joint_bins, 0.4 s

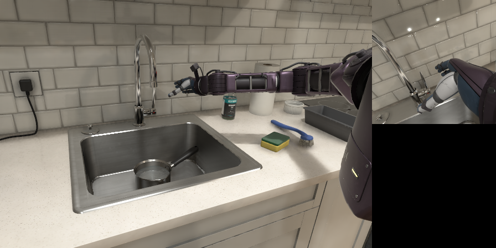R joints 43 71 -50 97 4 -52 149, 596 -456 339, 88 12 -45, 20 -97 13, 81, tips 13 -11 103, 18 94 102, 4 94 104, -10 90 102, -23 86 87. Torso joints 728. Camera 238 386 581, 31 -87 -38, -93 -35 3

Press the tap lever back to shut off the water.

125 134 129 135 130 126 130 255 128 128 128 128 128 128 128 128 128 128 128 128 128 128 128 128
